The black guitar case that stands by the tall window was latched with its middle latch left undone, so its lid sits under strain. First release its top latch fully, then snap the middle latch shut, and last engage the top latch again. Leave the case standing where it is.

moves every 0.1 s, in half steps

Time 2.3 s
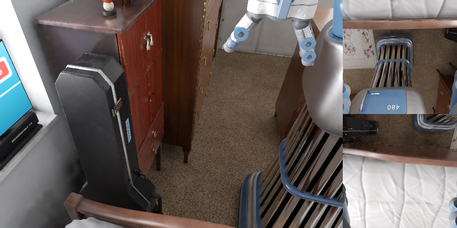C541 R547553360500600500597500474114t500428616i515570617m485570617e579450411 L611551310500600500403500526114t500572616i515429617m485429617e665461352

hold
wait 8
R499506498
R489540487496506495500t500505500i500494500m500494500
R481568475495512491500t500511500i500488500m500488500
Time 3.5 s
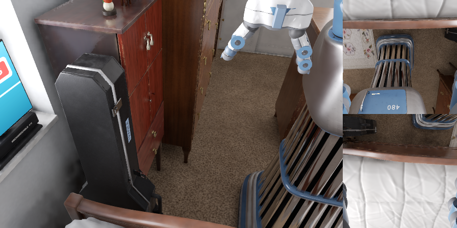C541 R545558358502600498596497471113t500431617i515567618m485567618e576451408 L612551310500600500403500526114t500572616i515429617m485429617e665461352

R485552480496510493500t500511500i500489500m500489500
Rt500510499i500490499m500490499
Rt500510499i500490499m500490499
Rt500511500i500489500m500489500
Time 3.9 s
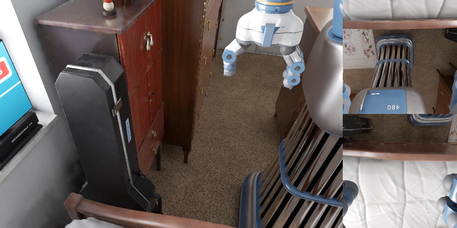C541 R544563356504600497595495468087t500444616i515554617m485554617e572454403 L612551310500600500403500526114t500572616i515429617m485429617e665461352

R501500502t500511499i500488498m500488498 L501498502
Rt500512497i500488496m500488496
R497502499t500512494i500488493m500488493
Rt500513492i500488493m500488493
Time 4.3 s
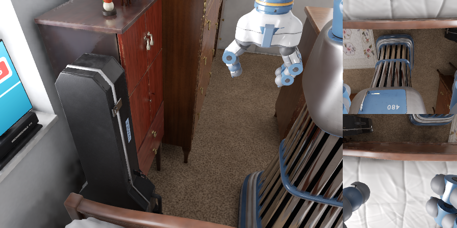C541 R544563356504600497595495468059t500458612i515539613m485539613e572454403 L611551310500600500403500526114t500572616i515429617m485429617e665461352

Rt500511494i500488495m500488495
R500500500t500511497i500488498m500488498
Rt500511499i500489499m500489499
Rt500509500i500494500m500494500
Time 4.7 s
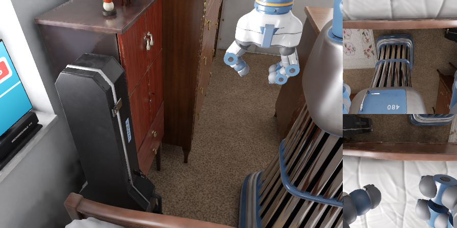C541 R544563356504600497595495468033t500471608i515527610m485527610e572454403 L611551310500600500403500526114t500572616i515429617m485429617e665461352

Rt500506497i500496498m500496498
R500502500t500503500i500496500m500496500
R497512499499502498500t500504498i500497499m500497499
R492524494499504498500t500509495i500493497m500493497
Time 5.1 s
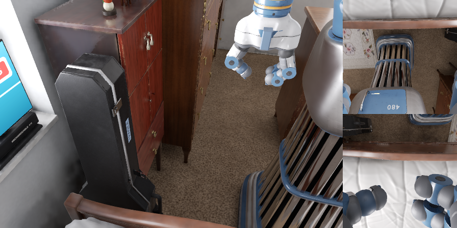C541 R543565355505600497594494467024t500476607i515523609m485523609e571455402 L611551310500600500403500526114t500572616i515429617m485429617e665461352

R489538491499508498500t500501500i500499500m500499500e483518468
R484552490497510497500t500504499i500496499m500496499e480524456
R476562491497512499500t500497503i500501502m500501502e477532449
R469574495499512503500t500501500i500498500m500498500e475540441
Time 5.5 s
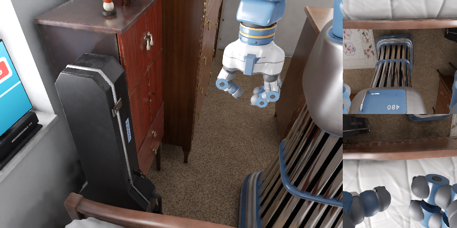C541 R539578353506600495591492460019t500479606i515521608m485521608e567461393 L611551310500600500403500526114t500572616i515429617m485429617e665461352

R463584502501514508500t500498502i500501501m500501501e475548435
R453590511504514513500e477556430
R444592522507514517500e480564426
R437592533510512524500e485570423
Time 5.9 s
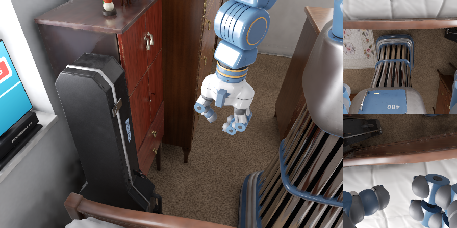C541 R528598357495600499587504451020t500478608i515521609m485521609e561473378 L611551310500600500403500526114t500572616i515429617m485429617e665461352

R428588542512510530500e494576422
R420576551516506535500e501582424
R413562557519502540500e508584428
R412546558522496543500
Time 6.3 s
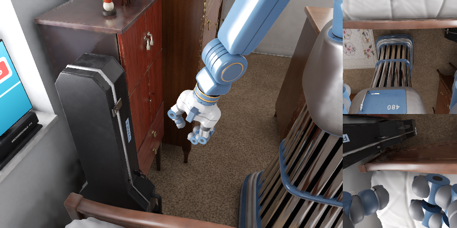C541 R510614368469594512580533450021t500478608i515521609m485521609e561491361 L611551310500600500403500526114t500572616i515429617m485429617e665461352

R411528556523492545500
R414510547523490545500e524584446
R419496537523486545500e527580453
R426486526522484541500e531578459
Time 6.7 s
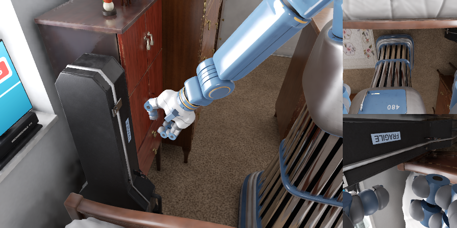C541 R491616377439576523568565466021t500478608i515521609m485521609e565509350 L611551310500600500403500526114t500572616i515429617m485429617e665461352

R436478517521484537500e527570468
R447474507519484534500e529556474
R460476500515486527500e527552479
R472480497511490522500e520540485
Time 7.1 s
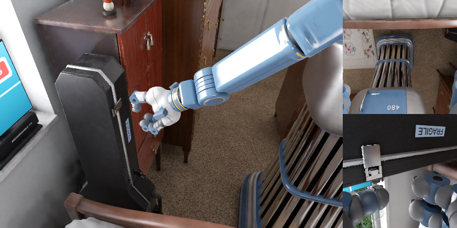C541 R480611378421557524554582482021t500478608i515521609m485521609e571523344 L611551310500600500403500526114t500572616i515429617m485429617e665460352

R480484496507492517500e512526492
R489492499
R498496501
R500496500501500502500
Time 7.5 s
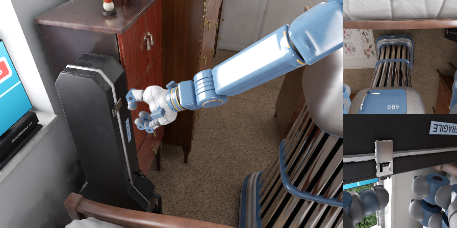C541 R478609378418552523550586486021t500478608i515521609m485521609e572526343 L611551310500600500403500526114t500572616i515429617m485429617e665461352

hold
hold
hold
hold
R503500503
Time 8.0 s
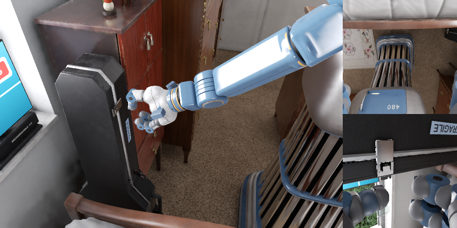C541 R478609378417551523549586486021t500478608i515521609m485521609e573526343 L611551310500600500403500526114t500572616i515429617m485429617e665461352

R503498503
hold
hold
R497500503
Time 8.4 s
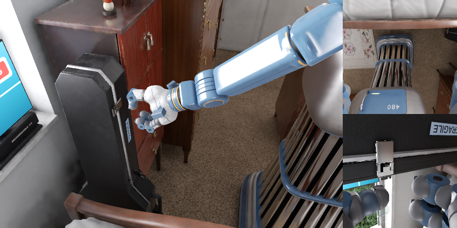C541 R479609378417551523549586486021t500478608i515521609m485521609e573526343 L611551310500600500403500526114t500572616i515429617m485429617e665461352

R473500509
R451500516
R445504518499500498500
R452504515
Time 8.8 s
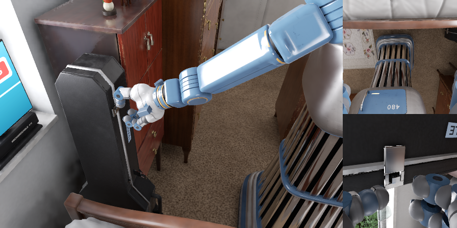C541 R469610381418552523550585486021t500478608i515521609m485521609e567528347 L611551310500600500403500526114t500572616i515429617m485429617e665461352

R470506510
R486512502
R496514501
R498516501t500499500
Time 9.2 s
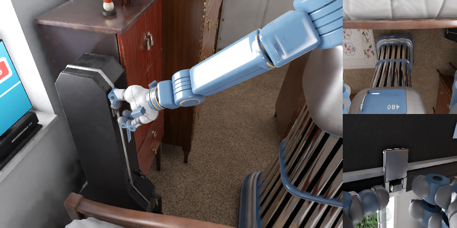C541 R466612382417551523549586486021t500477608i515521609m485521609e564531349 L612551310500600500403500526114t500572616i515429617m485429617e665461352

hold
hold
R497510503
Rt500501501
R497508503501500496500 L498500501
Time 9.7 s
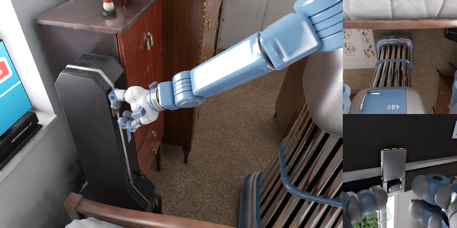C541 R466612382417551523549586486022t500476607i515521609m485521609e564533349 L612551310500600500403500526114t500572616i515429617m485429617e665461352

R499508503498500488500
R499508503496500480500
R501508502494500475500t500502501
R501508502491500473500
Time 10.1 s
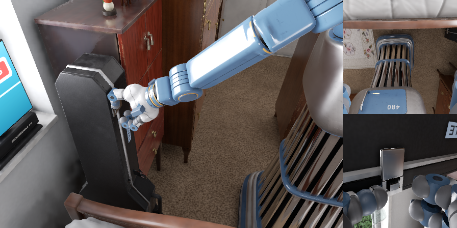C541 R467612382423560522558580484023t500476608i515521609m485521609e560524352 L612551310500600500403500526114t500572616i515429617m485429617e665461352

R503508501492500475500
R503508501493500473500t500504499
R504508501493502471500
R505508503493500473500t500506497
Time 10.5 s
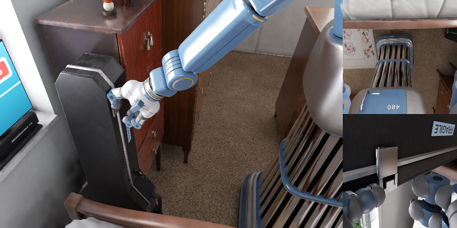C541 R469611381433572518569569481025t500473611i515521609m485521609e554514359 L612551310500600500403500526114t500572616i515429617m485429617e665461352

R511508507496488482500t500507496
R516508512499474492500t500507496
R524508515500470500500
R529510518500468506500t500506497
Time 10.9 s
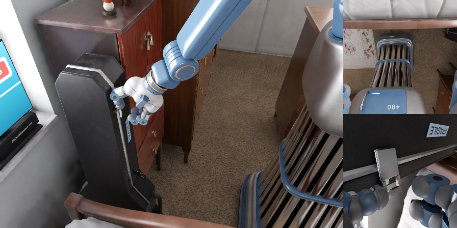C541 R472611383434575508574567492021t500478607i515521609m485521609e548505368 L611551310500600500403500526114t500572616i515429617m485429617e665461352

R530510520501468508500t500504498
R526510521500468506500t500503499
R522508522499468503500t500502500
R520508523498468501500
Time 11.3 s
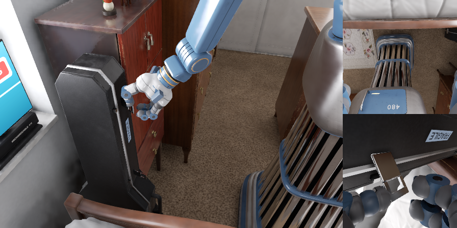C541 R477611387429570491569571510019t500479606i515521609m485521609e544503377 L612551310500600500403500526114t500572616i515429617m485429617e665461352

R518508524498472501500t500501500
R515506520498478501500t500501500
R508500510498486501500t500501500
R504490507t500501500
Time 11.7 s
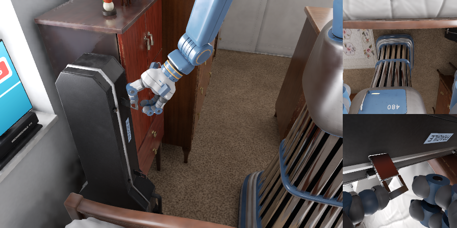C541 R479611390431569478565573521021t500478608i515521609m485521609e541502384 L611551310500600500403500526114t500572616i515429617m485429617e665461352

R503482503499500504500
R503478503498502507500
R502486499497500505500t500499500
R500494500
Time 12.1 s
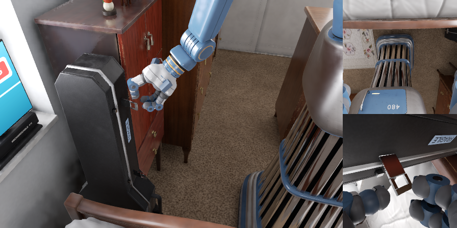C541 R480607391428566478563575520020t500478608i515521609m485521609e542500384 L612551310500600500403500526114t500572616i515429617m485429617e665461352

hold
hold
hold
hold
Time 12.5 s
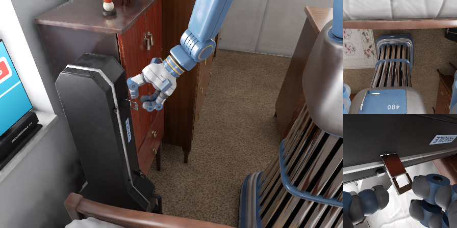C541 R479607391428566477563575520021t500478608i515521609m485521609e542500384 L611551310500600500403500526114t500572616i515429617m485429617e665461352

R525528517499508504500t500494500i500506500m500506500
R551556534497518509500t500488500i500512500m500512500e498568461
R562564541497522511500t500484503i500516503m500516503e500584456
R554556537499520511500t500482506i500517505m500517505e500576473
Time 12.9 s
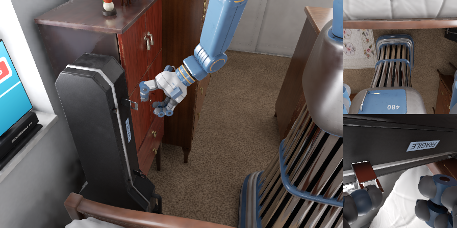C541 R488617397423562484560579512039t500468608i515530610m485530610e541512378 L611551310500600500403500526114t500572616i515429617m485429617e665461352

R535534522500512506500t500481508i500520508m500520508
R511512509t500481505i500520506m500520506
Rt500480503i500518503m500518503
Rt500482501i500518501m500518501
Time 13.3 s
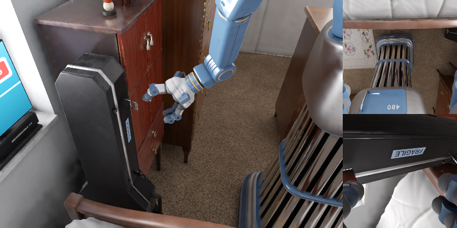C541 R492621400420559488559580509083t500446616i515552618m485552618e541518376 L611551310500600500403500526114t500572616i515429617m485429617e665461352

Rt500482500i500516501m500516501
Rt500489500
Ri500508499m500508499
Rt500497499
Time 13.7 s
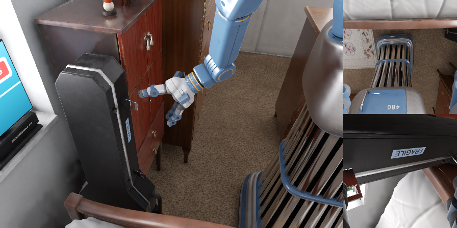C541 R492621400420559488559580509114t500430616i515568618m485568618e541518376 L611551310500600500403500526114t500572616i515429617m485429617e665461352

hold
hold
R500502500 L500502500
R500508500e500510500 L500508500e500508500
R500518500e500520500 L501518502e500520500
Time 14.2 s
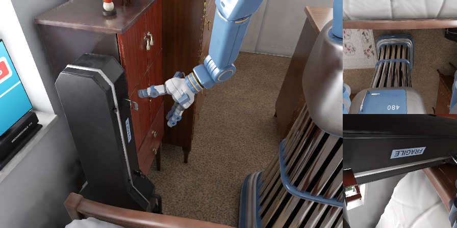C541 R492622399420559488559580509114t500428616i515570617m485570617e541518376 L611552310500600500403500526114t500572616i515429617m485429617e665461352

R500528500e500530500 L501528502e501530502
R500536500e500538500 L500536500e500538500
R500544500e498546501 L500544500e499542498
R500552500e498554501 L500552500e497544497
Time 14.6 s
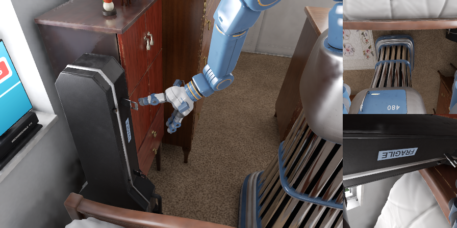C541 R492630399420559488559580509114t500428616i515570617m485570617e541527376 L611560310500600500403500526114t500572616i515429617m485429617e665469352

R500546500e500548500 L500546500e497542499
R503540501e500542500 L500540500e500540500
R503536501e500540500 L501536502e501538502
R501540502e500542500 L501538502e500540500
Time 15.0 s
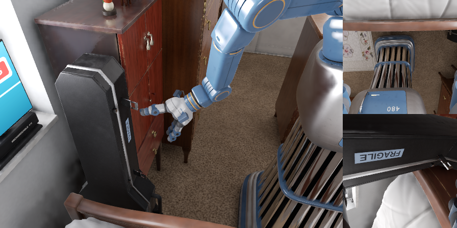C541 R492640399420559488559580509114t500428616i515570617m485570617e541537376 L611570310500600500403500526114t500572616i515429617m485429617e664479352

R500542500e498542501 L500540500e500540500
R500538500e499540503 L500540500e500540500
R500534500e500536500 L501536502e503538501
R500538500e500540500 L501538502e500540500
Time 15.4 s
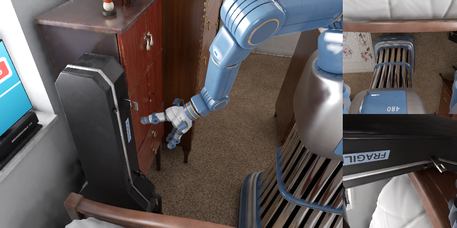C541 R492649399420559488559580509114t500428616i515570617m485570617e541545376 L611579310500600500403500526114t500572616i515429617m485429617e664487352

R500538500e500540500 L500538500e500540500
R500540500e500542500 L500540500e500540500
R500540500e500542500 L500540500e500540500
R501540502e500544500 L502540499e500540500
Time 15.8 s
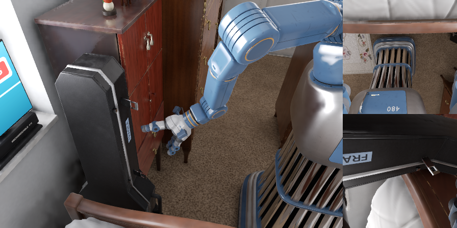C541 R492658399420559488559580509114t500428616i515570617m485570617e541554376 L611588310500600500403500526114t500572616i515429617m485429617e664496352

R501536502e501538502 L500536500e500538500
R500536500e499538503 L501536502e500538500
R500538500e500540500 L501538502e500538500
R500538500e500540500 L501538502e500538500
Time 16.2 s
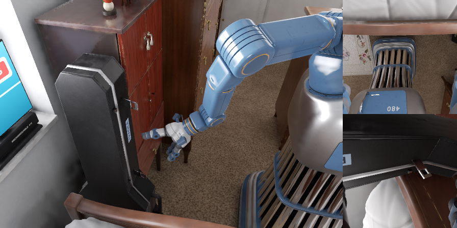C541 R492667399420559488559580509114t500428616i515570617m485570617e541563376 L611597310500600500403500526114t500572616i515429617m485429617e664505352

R500538500e500540500 L500538500e500538500
R500536500e500538500 L500536500e500538500
R501536502e500538500 L500536500e500538500
R500532500e501534502 L500532500e503536501
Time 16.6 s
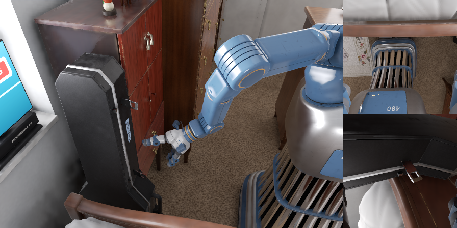C541 R492675399420559488559580509114t500428615i515570617m485570617e541571376 L611605310500600500403500526114t500572616i515429617m485429617e664513352

R500524500e501526502 L500524500e505534503
R500514500 L501512502e503522503
L501504502
hold
